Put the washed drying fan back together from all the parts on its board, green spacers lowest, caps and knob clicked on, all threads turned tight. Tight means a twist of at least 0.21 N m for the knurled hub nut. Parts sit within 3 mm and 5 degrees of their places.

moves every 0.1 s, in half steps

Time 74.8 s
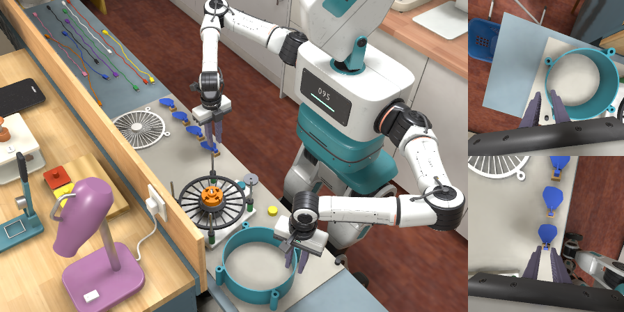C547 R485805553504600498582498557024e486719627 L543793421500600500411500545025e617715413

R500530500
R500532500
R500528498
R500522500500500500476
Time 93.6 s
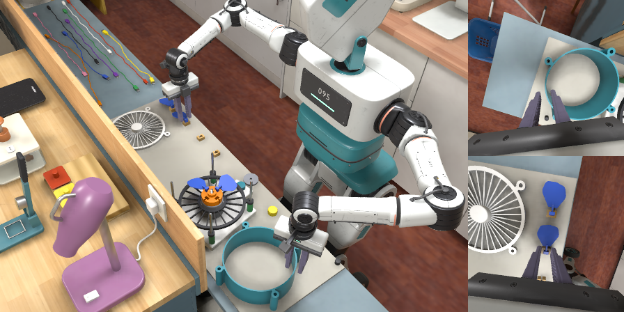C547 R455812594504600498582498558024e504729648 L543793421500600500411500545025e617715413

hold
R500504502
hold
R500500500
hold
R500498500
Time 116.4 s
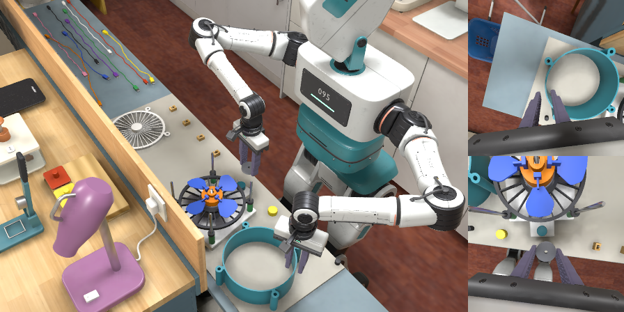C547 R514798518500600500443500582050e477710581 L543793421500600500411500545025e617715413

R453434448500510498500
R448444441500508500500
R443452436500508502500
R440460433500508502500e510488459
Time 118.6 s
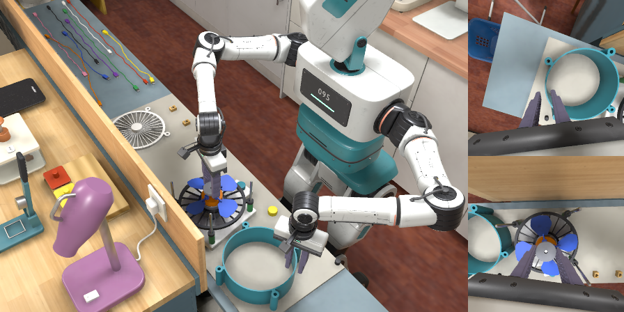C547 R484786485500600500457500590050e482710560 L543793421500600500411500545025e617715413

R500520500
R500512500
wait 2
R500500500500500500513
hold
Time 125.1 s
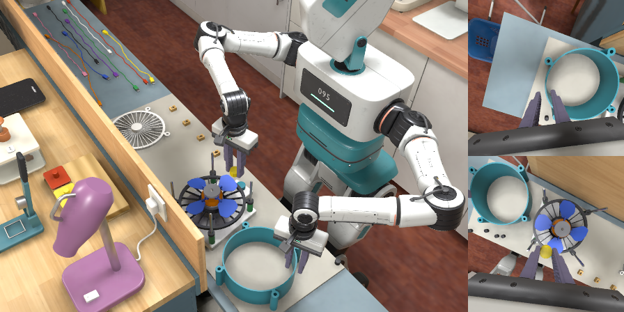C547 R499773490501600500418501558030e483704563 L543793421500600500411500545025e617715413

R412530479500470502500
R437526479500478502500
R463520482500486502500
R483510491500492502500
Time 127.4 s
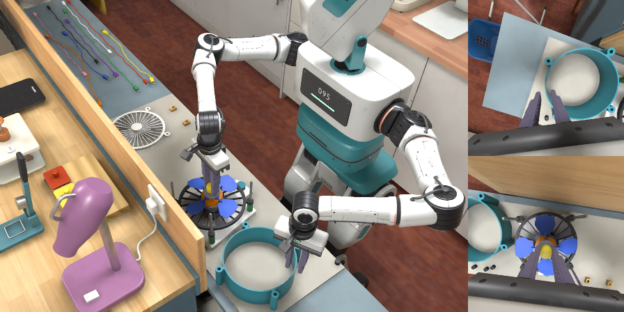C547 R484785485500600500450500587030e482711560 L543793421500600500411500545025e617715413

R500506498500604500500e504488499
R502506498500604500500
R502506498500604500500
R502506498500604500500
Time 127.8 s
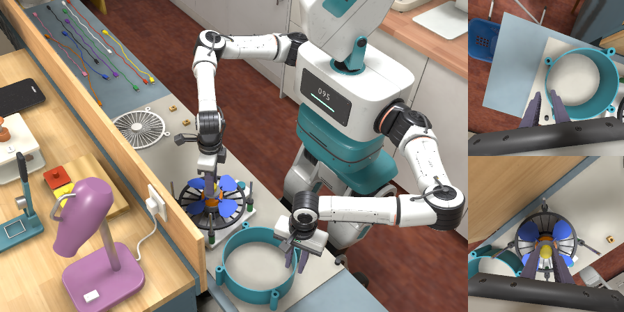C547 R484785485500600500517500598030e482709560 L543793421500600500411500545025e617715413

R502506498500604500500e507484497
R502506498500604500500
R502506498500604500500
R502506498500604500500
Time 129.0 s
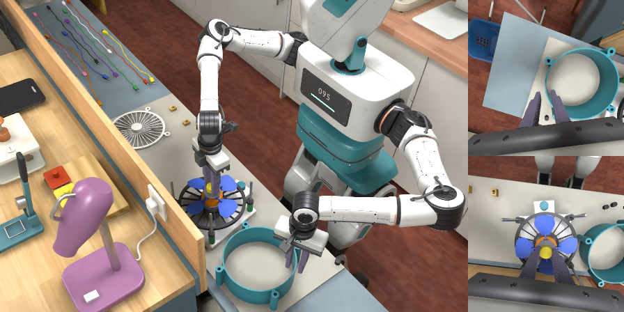C547 R485785485500600500547500412030e487698557 L543793421500600500411500545025e617715413

R500506498498604500500e514478492
R500506498498604500500
R500506498498604500500
R500506498498604500500e507490495
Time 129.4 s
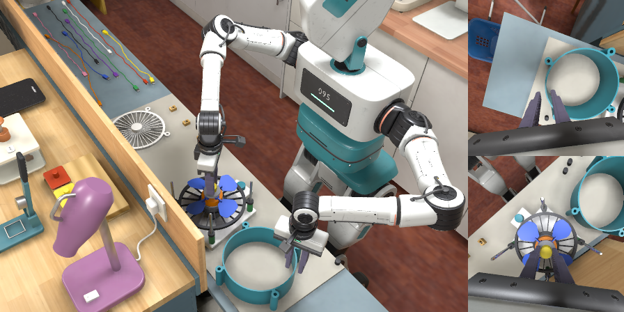C547 R485785485500600501471500404030e490694556 L543793421500600500411500545025e617715413

R500506498498604500500e504494499
R500506498498604500500
R500506498500604500500
R500506498500596500500
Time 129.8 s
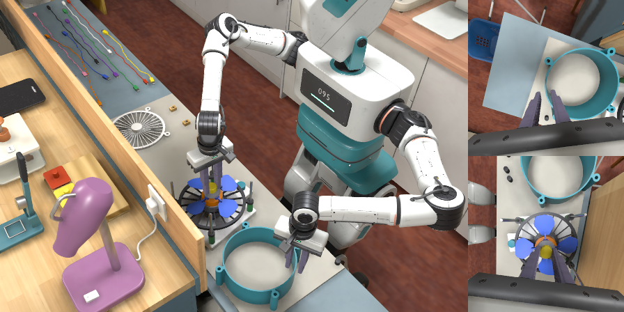C547 R485785485500600500412500453030e493691554 L543793421500600500411500545025e617715413

R500506498498560502500
hold
hold
hold
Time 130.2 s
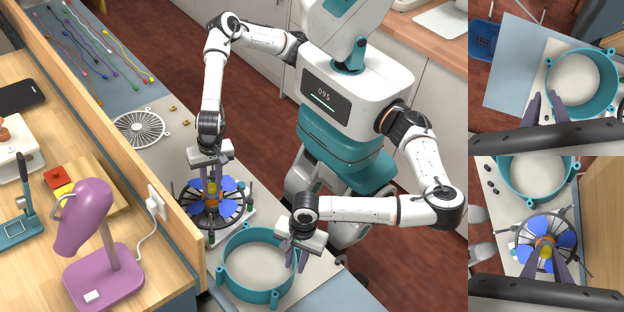C547 R484785485500600500405500469030e494690554 L543793421500600500411500545025e617715413

R502506498500500500512
hold
hold
hold
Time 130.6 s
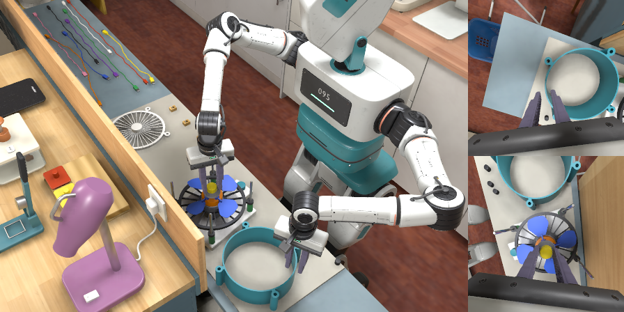C547 R485786485500600500405501469042e494690554 L543793421500600500411500545025e617715413

hold
hold
R498498500500476502500
R498496500500434502500
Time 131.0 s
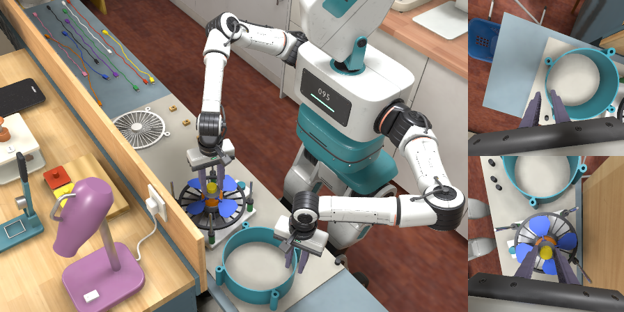C547 R485786485499600500411500455042e494690554 L543793421500600500411500545025e617715413

R500496500500404500500
R500498502500396500500
R500498500500396500500
R500498500500394500500
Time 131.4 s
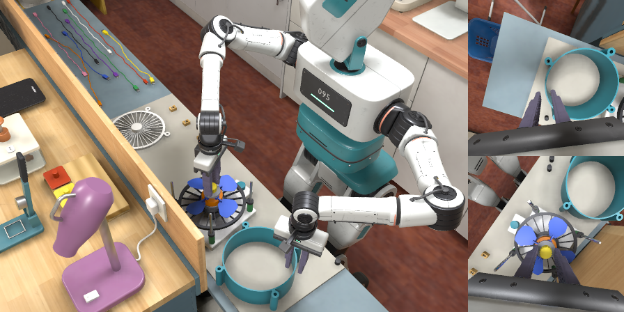C547 R485785485500600500469500405042e490695556 L543793421500600500411500545025e617715413

R500500500500394500500
R500502500500396500500
R500500500500396500500
R500500500500394500500
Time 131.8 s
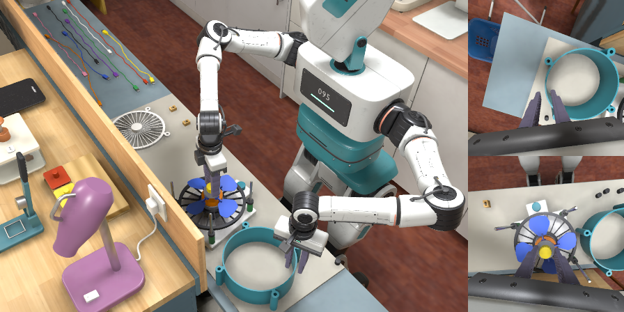C547 R485785485500600500548500412042e486700558 L543793421500600500411500545025e617715413

R500500502500394500500e491516504
R500502502500396500500
R500500500500396500500
R500500500500394500500
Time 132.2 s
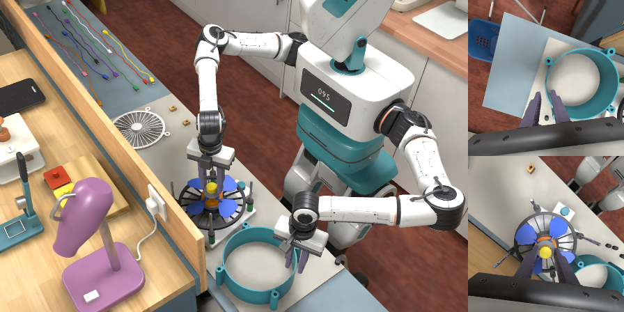C547 R485785485500600500597500474042e484704559 L543793421500600500411500545025e617715413

R498500500500394500500e496510501
R500502500500394500500
R500500500500396500500
R500500500500396500500
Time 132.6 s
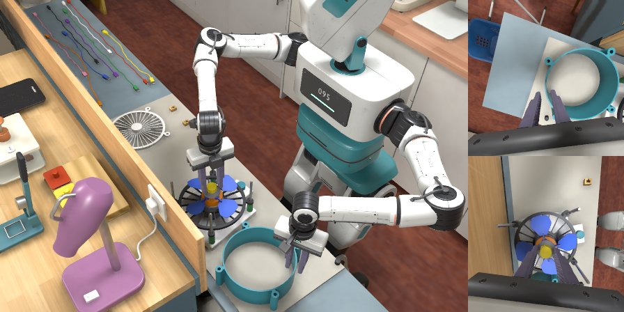C547 R485785485500600500586500552042e483707560 L543793421500600500411500545025e617715413

R500500498500394500500
R500500500500394502500
R500500500500396500500
R500500500502396500500e500504498
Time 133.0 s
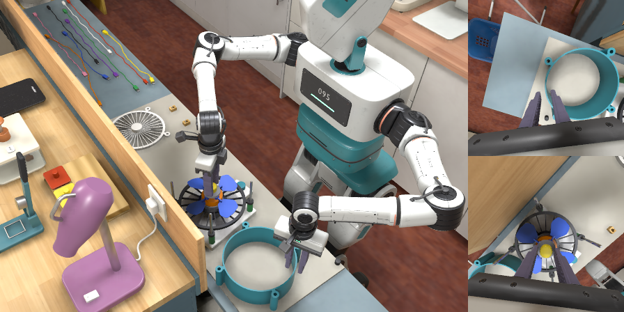C547 R485785485500600500522500598042e482710560 L543793421500600500411500545025e617715413

R498500500502394500500
R500500498500394500500
R500502500500394500500
R500500502500394500500
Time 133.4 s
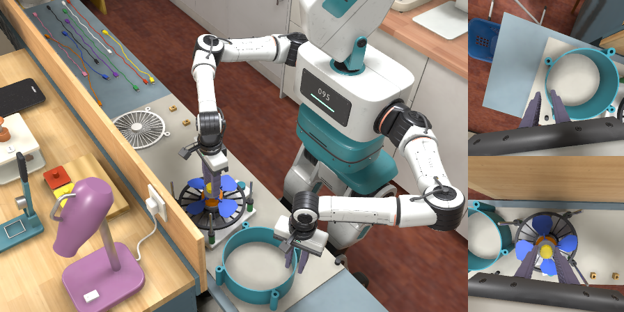C547 R485785485500600500444500583042e482712560 L543793421500600500411500545025e617715413

R500500500500396500500
R500500498500396500500
R500500498500418500460e500500498
R500500500500462500460
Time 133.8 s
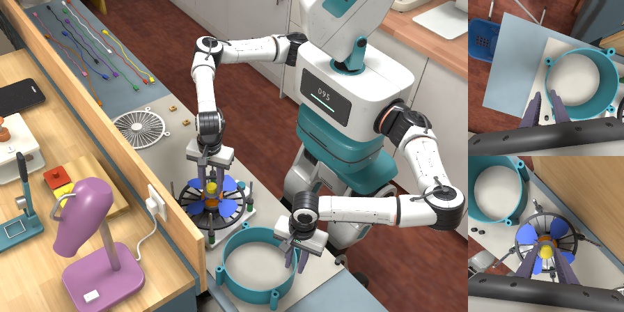C547 R485785485500600500405500531042e481714560 L543793421500600500411500545025e617715413

R500500500500490502460
hold
hold
R502500500500502498470
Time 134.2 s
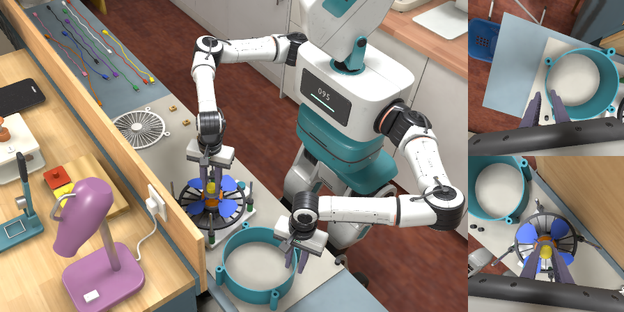C547 R484786485500600500404500529029e481714560 L543793421500600500411500545025e617715413

hold
hold
R502500500500524500500
R502502500500568500500
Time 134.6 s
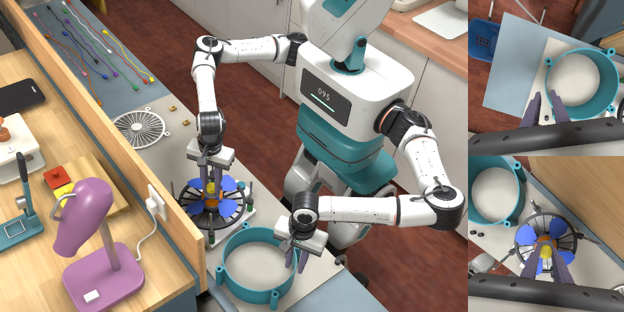C547 R484786485499600500410499543029e481714560 L543793421500600500411500545025e617715413

R502502500500598498500
R502504500500608498500
R502504500500610500500
R502504500498608500500e502488500
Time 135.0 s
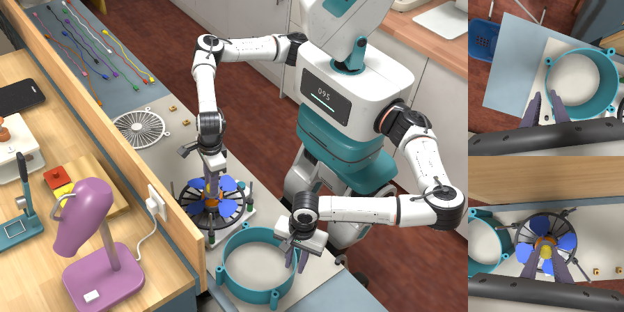C547 R484786485499600500470499596029e482712560 L543793421500600500411500545025e617715413

R502504500498608498500
R502504500498610500500
R502504498498610500500
R502504498498608500500e504486501
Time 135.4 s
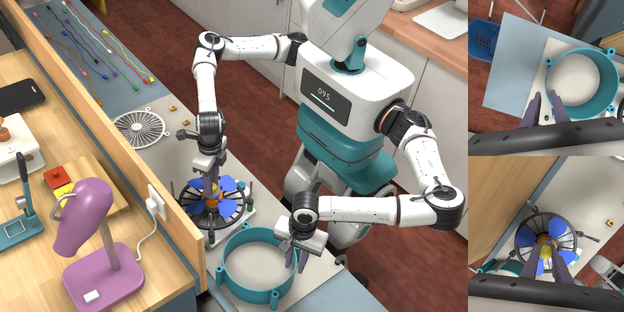C547 R484786485500600501551499586029e482710559 L543793421500600500411500545025e617715413

R502504498498608500500
R502504498498608500500
R502504498498608500500
R502504498498608502500e506482499
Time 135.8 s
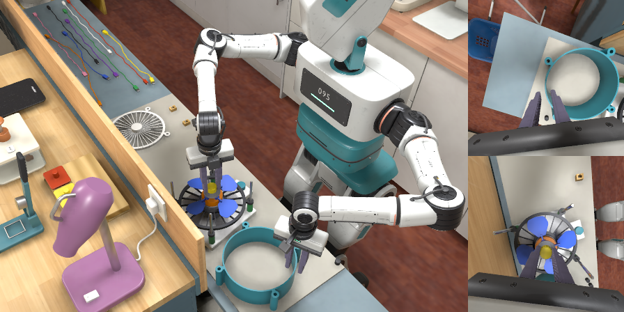C547 R484786485500600501598500521029e483707559 L543793421500600500411500545025e617715413

R502504498498608502500
R503504496498610502500
R503504496500610502500
R503504496500608502500
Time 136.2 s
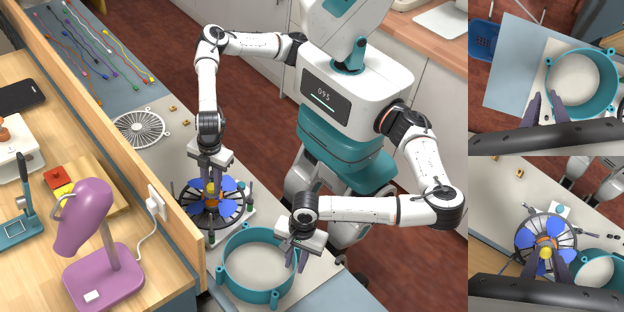C547 R485786485501600500581500441029e485704559 L543793421500600500411500545025e617715413

R500504498500608502500e511478494
R500504498500608502500
R500504498500608502500
R500504498502608502500
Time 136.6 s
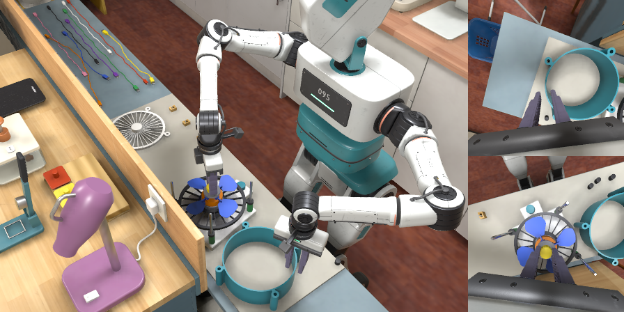C547 R485786485500600500522499402029e487699558 L543793421500600500411500545025e617715413

R500504498502608500500
R500504498502610500500e517476487
R500504498502610500500
R500504498500608500500
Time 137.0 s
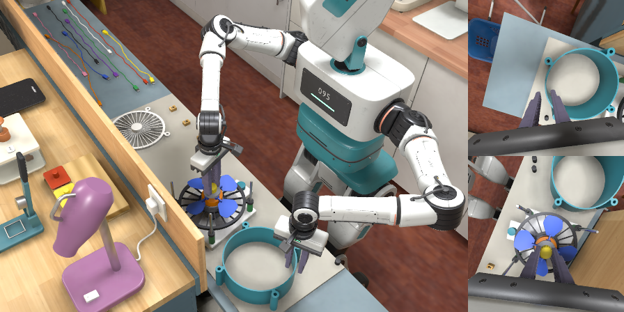C547 R485786485500600499434499425029e490694556 L543793421500600500411500545025e617715413

R500504498500608500500
R500504500500608498500
R500504500500584498500
R500504500500540498500
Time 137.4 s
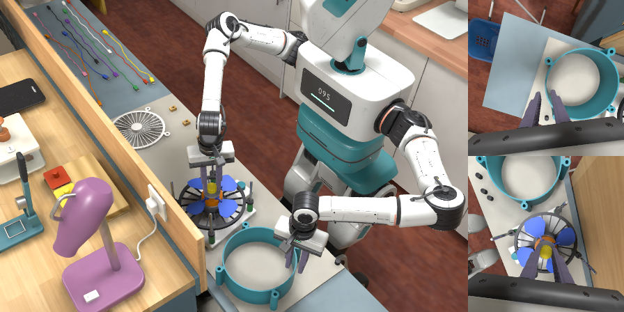C547 R484786485499600500401499483029e493690554 L543793421500600500411500545025e617715413

hold
hold
R502504500500500500512
hold
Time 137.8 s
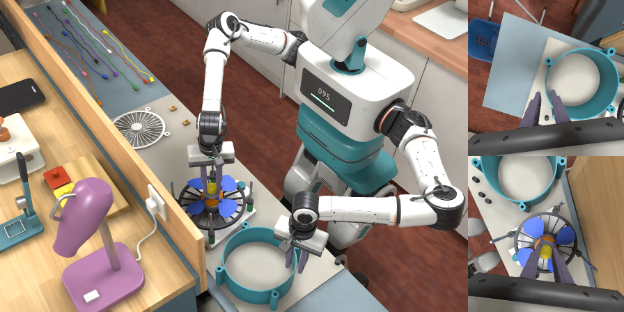C547 R484786485499600500401499486029e494690554 L543793421500600500411500545025e617715413

R502504500500498498500
hold
hold
hold
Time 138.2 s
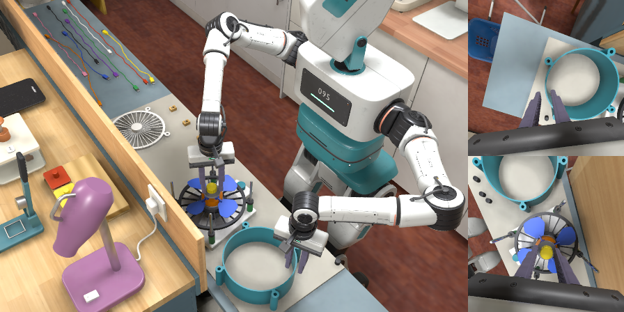C547 R485786485500600500401500485041e494690554 L543793421500600500411500545025e617715413

R498500500500492500500
R500498500500454500500
R500498500500412500500
R500498500500394500500
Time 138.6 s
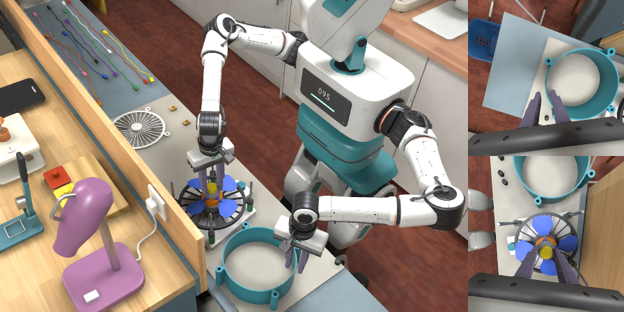C547 R485786485500600500418500443041e492692555 L543793421500600500411500545025e617715413

R500498500500392500500
R500498500500392500500
R500500500500392500500e491516504
R500502500500392500500
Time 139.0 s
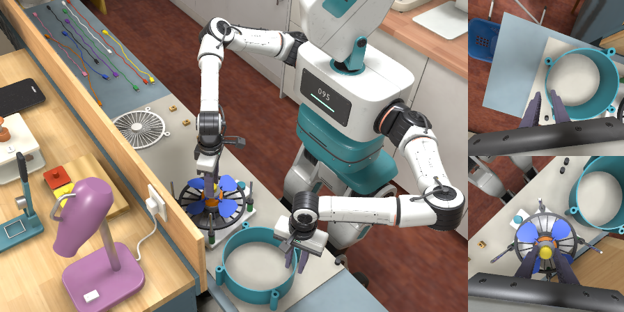C547 R485786485500600500477500403041e488697557 L543793421500600500411500545025e617715413

R500500500500392502500
R500500500500392500500
R500500500500392500500
R498500500500392500500
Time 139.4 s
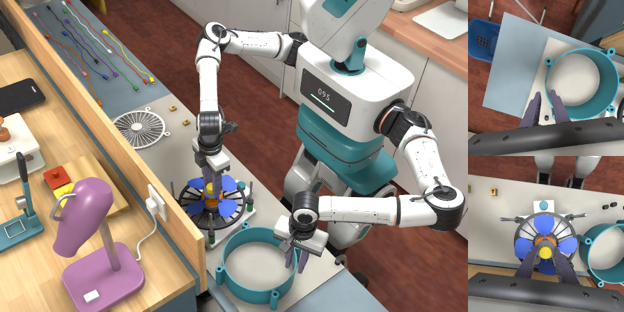C547 R485786485500600500564500423041e486701558 L543793421500600500411500545025e617715413

R500500500500392500500
R500500500500392500500e493512503
R500500502500392500500
R500502500500392500500
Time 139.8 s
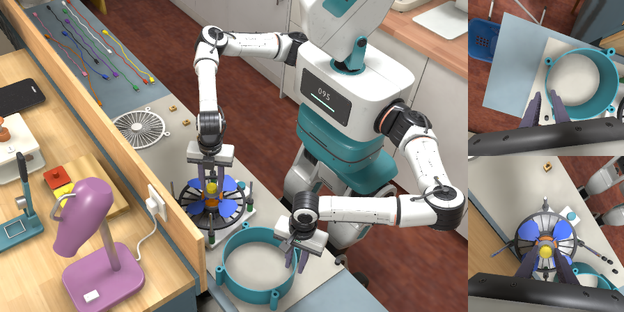C547 R485786485500600500600500496041e484705559 L543793421500600500411500545025e617715413

R500502500500392500500
R500500500500392500500
R500500500500392500500
R500500500500392500500e498508500
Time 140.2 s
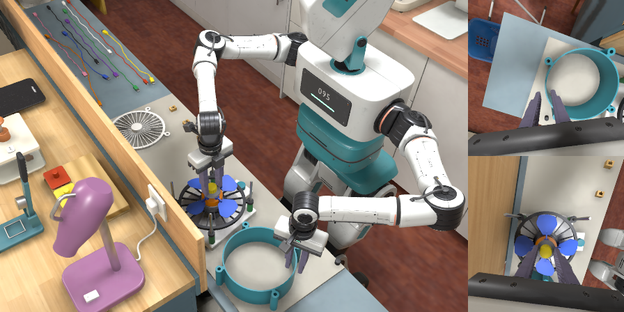C547 R485786485500600500570500571041e482709560 L543793421500600500411500545025e617715413

R498500500500392500500
R498498500500392500500
R500500500500392500500
R500502500500392500500
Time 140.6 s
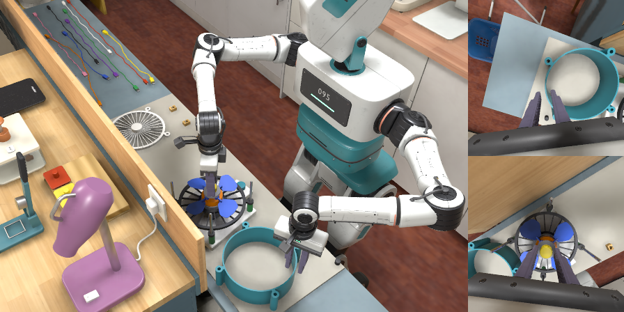C547 R485786485500600500495500600041e482711560 L543793421500600500411500545025e617715413

R500502500500390500500
R500500500500390502500e498506498
R500500500500392502500
R502500498502392500500
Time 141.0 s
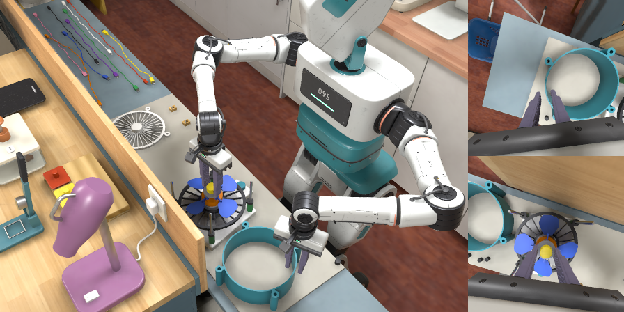C547 R484786485500600500429500571041e481714560 L543793421500600500411500545025e617715413

R500500498502400500460
R500500500500438500500
hold
hold
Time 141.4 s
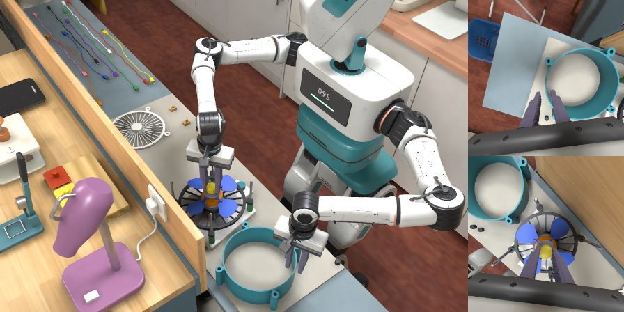C547 R484786485500600500405500530030e481715560 L543793421500600500411500545025e617715413

R500500498500500500500
hold
R500500498500508500500
R500500498500546500500
R500502498500586500500e504484501
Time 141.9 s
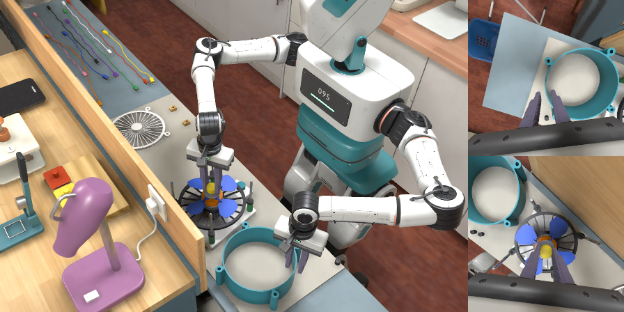C547 R484786485500600500410500544029e481715560 L543793421500600500411500545025e617715413

R500504500500606500500
R500504500500610500500
R500504500500608500500
R500504500500608500500
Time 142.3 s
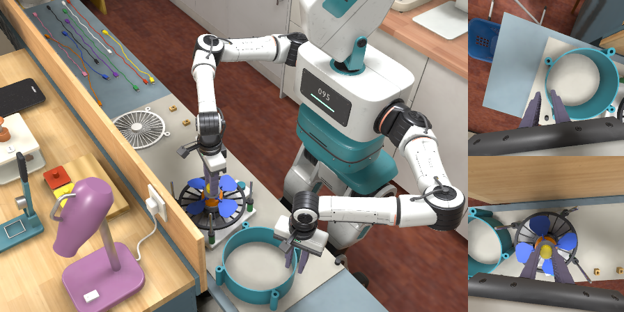C547 R484786485500600500470500595029e482712560 L543793421500600500411500545025e617715413

R502504500500608500500
R502504500500608500500
R502504500500610500500e504484499
R502504500500610500500
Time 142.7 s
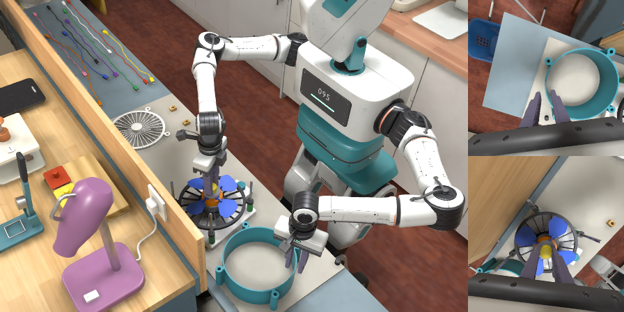C547 R484786485500600500551500586029e482710560 L543793421500600500411500545025e617715413

R502504500500608500500
R502504500500608500500
R502504498500608500500
R502504498500608500500e507484497
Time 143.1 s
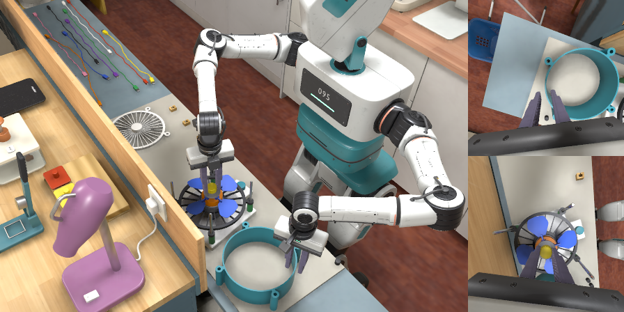C547 R484786485500600500598500521029e483707559 L543793421500600500411500545025e617715413

R502504498500608500500
R502504498500610500500
R502504498500610500500
R502504498500608500500e509480496
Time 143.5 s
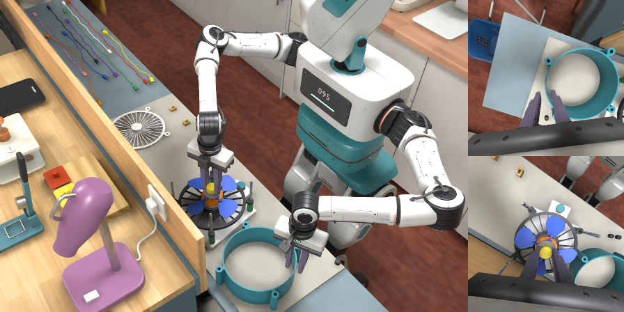C547 R485786485500600500581500441029e485704559 L543793421500600500411500545025e617715413

R502504498500608500500
R502504498500608500500
R502504498500608500500
R502506498500608500500
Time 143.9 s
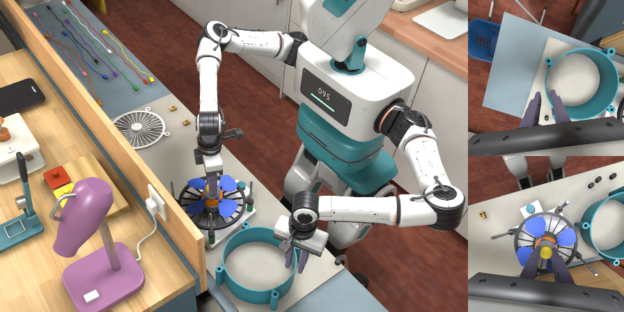C547 R485786485500600500511500401029e487700558 L543793421500600500411500545025e617715413

R502506498500608500500e516478493
R502506498500608500500
R502506498500608500500
R502506498500608500500
